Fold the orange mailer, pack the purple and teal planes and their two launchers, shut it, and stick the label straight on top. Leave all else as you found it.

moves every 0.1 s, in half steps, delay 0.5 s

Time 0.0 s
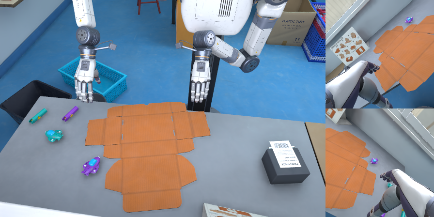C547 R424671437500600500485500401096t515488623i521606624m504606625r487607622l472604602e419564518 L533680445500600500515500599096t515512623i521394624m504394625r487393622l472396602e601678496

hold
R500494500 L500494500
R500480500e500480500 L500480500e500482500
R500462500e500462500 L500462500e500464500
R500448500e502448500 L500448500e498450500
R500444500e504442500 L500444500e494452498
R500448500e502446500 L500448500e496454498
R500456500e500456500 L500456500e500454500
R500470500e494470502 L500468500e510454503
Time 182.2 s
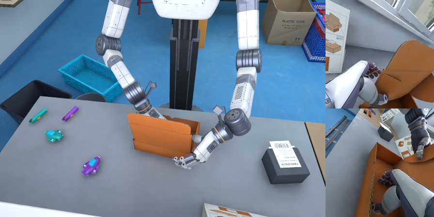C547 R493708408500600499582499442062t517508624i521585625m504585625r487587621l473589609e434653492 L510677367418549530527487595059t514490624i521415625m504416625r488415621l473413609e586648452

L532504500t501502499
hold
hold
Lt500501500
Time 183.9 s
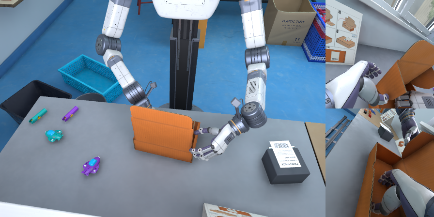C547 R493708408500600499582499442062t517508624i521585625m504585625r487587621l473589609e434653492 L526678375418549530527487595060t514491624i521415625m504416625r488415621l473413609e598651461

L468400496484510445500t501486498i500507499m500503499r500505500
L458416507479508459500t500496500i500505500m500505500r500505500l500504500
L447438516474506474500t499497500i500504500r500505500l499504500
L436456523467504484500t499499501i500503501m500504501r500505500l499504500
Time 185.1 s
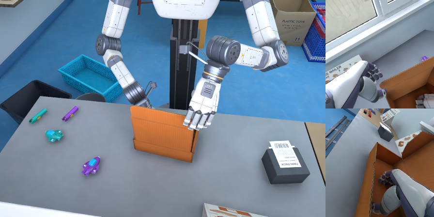C547 R493708408500600499582499442062t517508624i521584625m504585625r487587621l473589609e434653492 L515640372476597504527502596031t515476624i521430625m504429625r488430621l473428609e596630435

L504502506t500496500i500505500m500506500r500505500l500505500
L502502506498500500500m500506500r500505500l500505500
L503502508488500503500t500496500i500506500m500506500r500505500l500505500
L503504510475500508500t500495500i500506500m500506500r500505500l500505500
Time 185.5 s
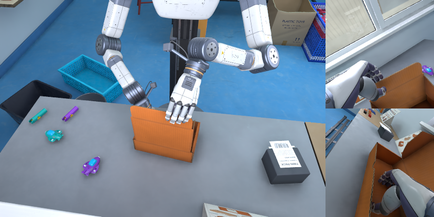C547 R493708408500600499582499442062t517508624i521585625m504585625r487587621l473589609e434653492 L504641376471595487527521594019t515471624i521436625m504435626r488437621l472434609e592636439

L503508510463500511500t500495500m500505500r500504500l500505500e536530545
L503508508455500513500t500498499i500504499m500501499r500505500l500505500
L503512508445500516500t501486494i499510496m500503497r500506500l500506500
L502518506441500517500t503473488i499515493m500506496r500504500l501502499
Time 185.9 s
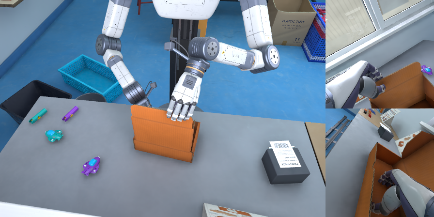C547 R493708408500600499582499442062t517508624i521585625m504585625r487587621l473589609e434653492 L504641378471595486527522594006t515465624i521443626m504443626r488443622l472441609e593637440

L500522498449500514500t503467483i498518491m500508496r501504498l502503499
L495528486459498511500t503468484m501507497r501505497l503504498
L492534479467498511500t502470485l502504499
L490540477469498510500e457542569
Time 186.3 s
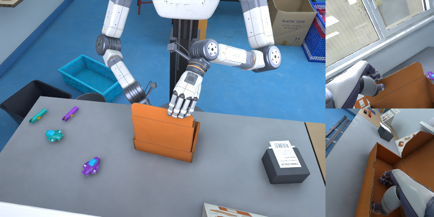C547 R493708408500600499582499442062t517508624i521585625m504585625r487587621l473589609e434652492 L505641379465587466525544587001t515463625i521446626m504448626r488448622l472446610e599642447

L490548475473500508500
L490554473478498506500e433536565
L490554475484498505500e428530560
L492550479488498505500e436522549
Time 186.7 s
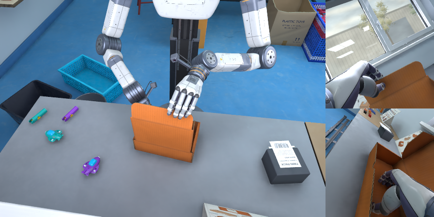C547 R493708408500600499582499442062t517508624i521585625m504585625r487587621l473589609e434652492 L505642379458568440519572567000t517461624i524447626m504449624r488450622l472446610e600651462

L493548483490500505500m500508496r502507496e450514532
L493552483490500505500e493498490
L491556483488500505500e532482447
L492556481484500505500
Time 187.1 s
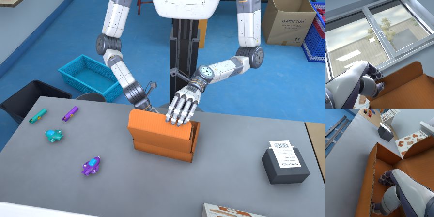C547 R493708408500600499582499442062t517508624i521585625m504585625r487587621l473589609e434652492 L504646375454554429516583553000t517460623i525448626m505449625r487450622l473447610e592657473

L492558481484500505500
L493556483486500505500
L493554485488502505500
L495548488492502505500
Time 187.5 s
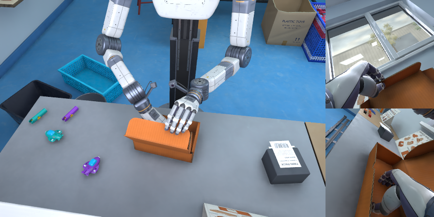C547 R493708408500600499582499442062t517508624i521585625m504585625r487587621l473589609e434653492 L503654371453545424513589544000t516461624i524449625m504449625r488449622l473449609e584660479

L495542492494502502500
L498532498
hold
hold
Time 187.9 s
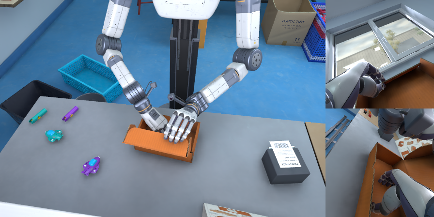C547 R493708408500600499582499442062t517508624i521585625m504585625r487587621l473589609e434653492 L502662368453534419510594533000t516462624i524450625m504448625r488448622l474450609e589655466

hold
hold
L498514502506500500500
L501496510516500497500
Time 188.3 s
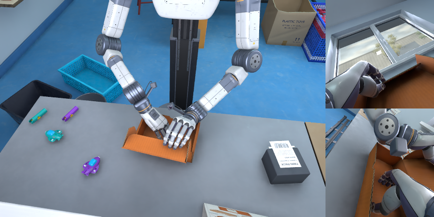C547 R493708408500600499582499442062t517508624i521585625m504585625r487587621l473589609e434653492 L501667366451526417508596526000t516462624i524450625m504448625r488448622l474450609e587653461

L504470520530500494500t503473488i495515493m500508496r501507497l499500500
L506454528533500491500t501488497i498505498m500503499r500503499
L506456530528502494500t500501500i500499500m500499500r500499500l500499500e487534589
L506462526524502494500i501499500e459532593
L506466524520500496500t500501499i501498500m500498500r500498500l501498500e458524577
L506464522514500497500t500502499i501497500m500496500r500497500l500496500e491510539
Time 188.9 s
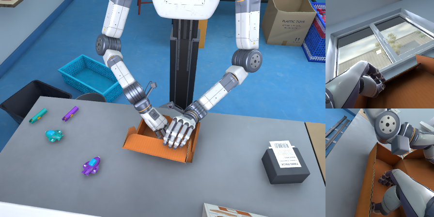C547 R493708408500600499582499442062t517508624i521584625m504585625r487587621l473589609e434653492 L501666366452530418509595530000t516462624i524450625m504448625r488448622l474450609e587653462

L508470521510500497500t500506500i501490500m500492500r500490499l500490500e536496495
L508474519510500497500i499490500m500492500r500492499l500492500e552488476
L508480521510500497500t500506500i497486499m500492500r500492499l501492500e550488476
L506482528508500497500t500504500i497493500m500494500r500494500l499491500e541490489
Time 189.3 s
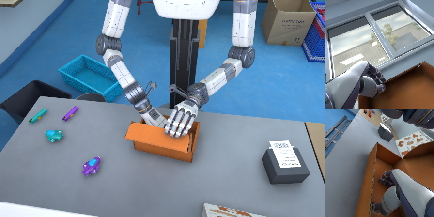C547 R493708408500600499582499442062t517508624i521584625m504585625r487587621l473589609e434652492 L503659372453545424513589545002t515465625i524449625m504447625r488446623l473449609e586659477

L514480549t500504500i498495500m500494500r500494500l499492500
L519476571502498498500t500505500i499497501m500495500r500495500l499492500
L522480577511494491500
L517488569523488482500t500503500i499497500m500497500r500497500l500496500
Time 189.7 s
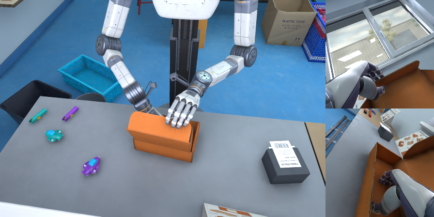C547 R493708408500600499582499442062t517508624i521584625m504585625r487587621l473589609e434652492 L504652377454552428514584552016t515470624i525439625m504438625r488438622l474440609e589660480

L514496553532484473500
L509502543536484471500t500502500m500498500r500498500l500497500
L507502540538484471500i500499500e468502470
L507504538536484471500e456504475
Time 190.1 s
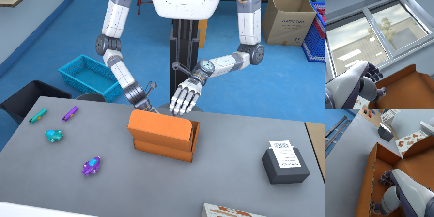C547 R493708408500600499582499442062t517508624i521584625m504585625r487587621l473589609e434652492 L507648386455555429515583554027t515474624i522432625m504432625r488431622l473431609e598658482

L506502526525488480500e465504483
Le481502493
hold
hold
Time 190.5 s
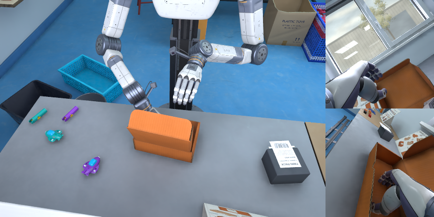C547 R493708408500600499582499442062t517508624i521585625m504585625r487587621l473589609e434652492 L511647400473575439521566572033t515477624i521429625m504428625r488428622l473426609e600657481

hold
hold
R492480501500514500500t498503501i500498501m500498501r500497500l500497500e501506518 L532518500514500495500
R488444503502530500500t499509500i500494500m500496500r500494500l500494500 L565536505527502492500
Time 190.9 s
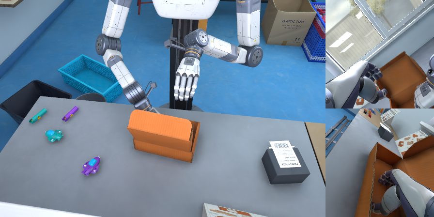C547 R493708408500600499582499442062t517508624i521585625m504585625r487587621l473589609e434652492 L512648405485585449523553581034t515478624i521428625m504428625r488428622l473425609e594658478

R491412513500544500500t500518499i500489500m500494500 L589546507535502489500
R496406528500550500500t501520498i500488499m500493499r500493500l500495499 L589544509535500491500
R501410540500554500500t499499500i500499500m500496500r500496500 L584548502533500491500
R493418543500552500500t499493501i500502500r500497500 L579556490533500489500t500501500i500499500m500499500r500499500
R449448540500528500500 L574566474531500490500
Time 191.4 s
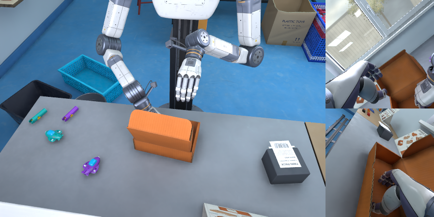C547 R492706409500600500578500438060t515509624i521584626m504584625r488586621l473586610e434653493 L516650405487587453524549584035t515478624i521428625m504428625r488428622l473425609e595658477

R400480534500500502500m500499500r500499500l499499500 L568568465529500490500r500499500l500499500
R364500530502480502500r500499500e391450548 L563570461529500492500e537474479
R356502529502476500500t500501500m500501500r500498500 L565566459527502492500e538472477
R360500529500476500500t500505499i500498500m500499500r500499500 L585546461518518495500e569452487
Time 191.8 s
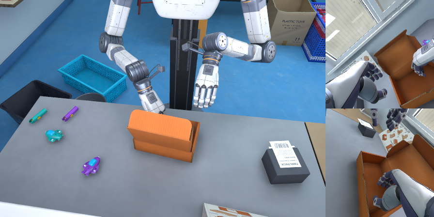C547 R491688414501600500554499416039t516523624i521575625m504577625r488578621l473580609e435655502 L532660407492596475527527593035t515478624i521428625m504428625r488428622l473425609e608654478

R362500529500476500500t500501500i500501500m500501500r500499500l500499500 L611524461506538498500
R364500528500476500500t500504500i500498500m500499500 L627508462500550500500
R364500528502476500500t500499500i500499500m500498500r500499500l500499500 L631504462500552500500
R360502529502476500500t500503500i500498500m500499500e444432528 L629502460500552500500
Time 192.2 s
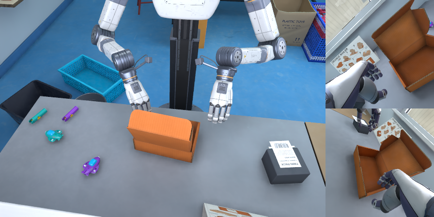C547 R472684421500600500554500416044t515517624i521576625m504577625r488577622l472579609e425651511 L546673401498600495528506596036t515479624i521427625m504427625r487427622l473424609e617649476

R360502527500478500500t500498500m500498500r500499500l500499500 L619502461498548500500
R360502529500476500500 L582500474498532502500
R360500529500476500500t500499500i500501500m500501500r500499500l500499500 L537500489
R364502530502476500500t500505500i500498500m500501500
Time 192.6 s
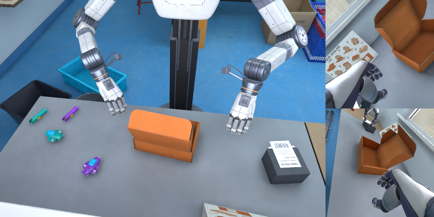C547 R446684426500600499566500425040t515521624i521575625m504577625r488576622l472578609e405637520 L567678394500600500551500586036t515479624i521427625m504427625r487427622l473424609e633637474

R362506529500476500500t500499500i500501500r500499500l500499500
R372524526500478500500t500503500i500498500m500498500
R389544522500480502500t500498500i500500501
R431556515502488502500i500499500
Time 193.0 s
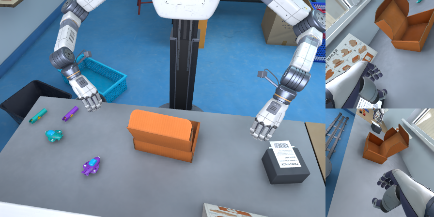C547 R422684431500600499576500435039t515520624i521574625m504575625r488575622l472577609e396624525 L586678388500600499571500571036t515479624i521427625m504427625r487427622l473424609e646621473

R472554506
R498538500
hold
hold
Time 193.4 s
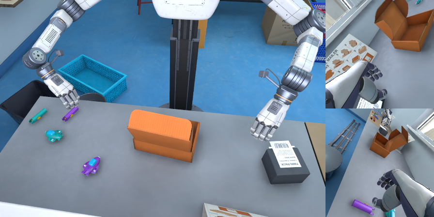C547 R393686437501600499586499449037t515522624i521573625m504575625r488574622l472576609e393620522 L587678387499600499572501570036t515479624i521427625m504427625r487427622l473424609e646621473

hold
hold
hold
hold
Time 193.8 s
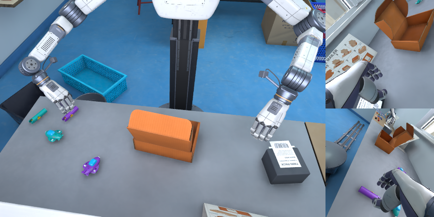C547 R387695438500600500588499452038t515520624i521573625m504574625r488574622l472576609e396624517 L587678387500600500572501570036t515479624i521427625m504427625r487427622l473424609e646621473

R500498502 L502498502
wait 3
R498522500
R498542498500502500500
R500556498
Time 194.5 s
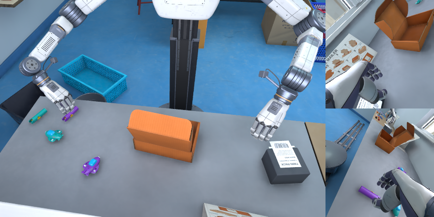C547 R387695438500600500588500452038t515520624i521573625m504574625r488574622l472576609e396624517 L587678388500600500572501570036t515479624i521427625m504427625r487427622l473424609e646621473

R498552498500502500500
R498542498500502500500
R500532500
hold
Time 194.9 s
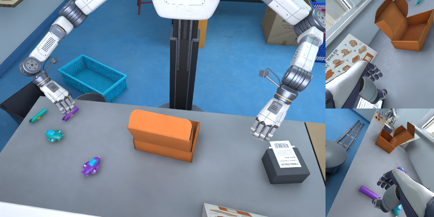C547 R386697438500600500588500452038t515520624i521573625m504574625r488574622l472576609e396625517 L587678388500600500572501570036t515479624i521427625m504427625r487427622l473424609e647620473

R500508500
hold
R500500500t500504500i500496500m500496500r500495500l500494500
hold
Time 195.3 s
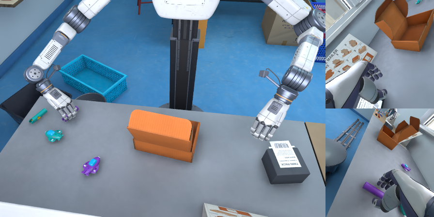C547 R386706438500600500587500450038t515520624i521573625m504574625r488574622l472576609e399629513 L587678388500600500572501570036t515479624i521427625m504427625r487427622l473424609e647620473

Rt500504500i500496500m500496500r500495500l500494500
Rt500504500i500496500m500496500r500495500l500495500
Ri500496500m500496500r500495500l500495500
Rt500504500i500496500m500496500r500495500l500495500
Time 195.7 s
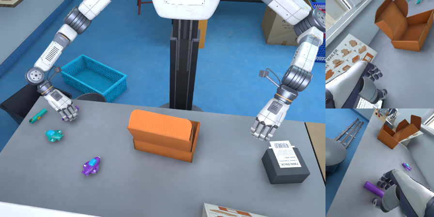C547 R386708438500600500587500450038t515520624i521573625m504574625r488574622l472576609e400630512 L587678388500600500572501570036t515479624i521427625m504427625r487427622l473424609e647620473

Rt500504500i500496500m500496500r500495500l500495500
Rt500504500i500496500m500496500r500495500l500496500
Rt500499500i500501500m500496500r500495500l500496500
Rt500505499i500498500m500501500r500498500l500499500
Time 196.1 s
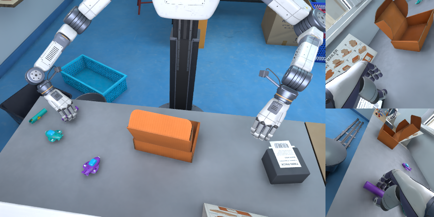C547 R386708438500600500587500450027t515526624i521567625m504568625r488567622l472568609e400630512 L587678388500600500572501570036t515479624i521427625m504427625r487427622l473424609e647620473

Rt501511497i500496498m500500499
Rt501516496i500493498m500499499r500501500
R500494500500502500500m500497499r500498499
R500480500i499491498m500496499r500497499l500499500
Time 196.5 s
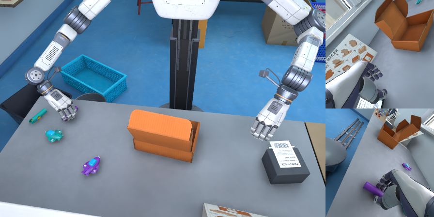C547 R386708438500600500587500450021t515528625i521564626m504564625r488561622l472562609e400630512 L587678388500600500572501570036t515479624i521427625m504427625r487427622l473424609e647620473

R498460500
R498438500 L500500502
R500442500t500513496
R500464500
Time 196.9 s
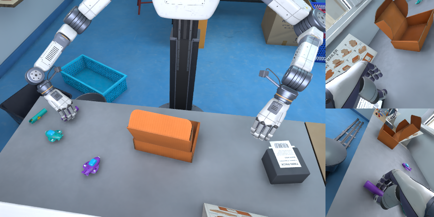C547 R386708438500600500587500450019t516530624i521564625m504564625r487561622l472562609e400630512 L587678388500600500572501570036t515479624i521427625m504427625r487427622l473424609e647620473

hold
R500500500
hold
R504492500t499513496
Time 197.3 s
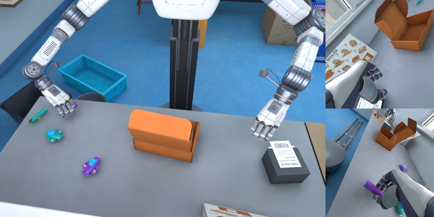C547 R386699438500600500586500450019t516530624i521564626m504564625r487559622l472561609e398628515 L587678388500600500572501570036t515479624i521427625m504427625r487427622l473424609e647620473

R518454497500506500500 L500500500
R538416495500514500500
R577422490500530500500e479458562
R615456485500544500500
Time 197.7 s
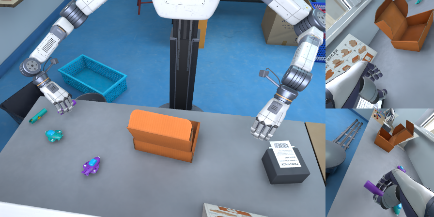C547 R386697438500600500586500450019t516530624i521564626m503564625r487559622l473561609e396626517 L587678388500600500572501570036t515479624i521427625m504427625r487427622l473424609e647620474

R641486481500552500500
R645492477498554500500
R645494477498554498500e523530518
R647492477498556498500e545566509
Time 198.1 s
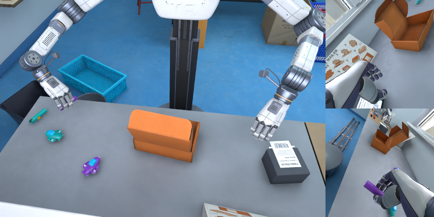C547 R391687437500600500583500444019t516530624i521564626m503564625r487560622l473561609e394622521 L587678388500600500572501570036t515479624i521427625m504427625r487427622l473424609e647620473

R647494479498556498500e574600498
R645494479500556498500e601622486
R641492475500556500500
R640492473500556500500t498513496
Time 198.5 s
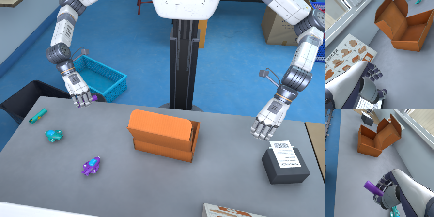C547 R417683434499600501560501420019t515530624i521564626m503564625r487560622l472561609e393619530 L587678388500600500572501570036t515479624i521427625m504427625r487427622l473424609e647621473

R640494467502552502500
R637498459508548503500
R635504450515544507500
R630512442519540509500e623530374
